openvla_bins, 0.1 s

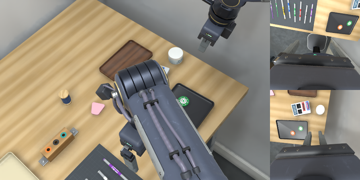R 199 -131 957, -13 44 89, 51 -74 44, 24. L 32 114 714, 10 54 83, 59 -71 39, 110. Camera 922, -9 -54 -84

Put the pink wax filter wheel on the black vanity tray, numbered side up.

114 131 140 132 120 131 56 128 128 128 128 128 128 255
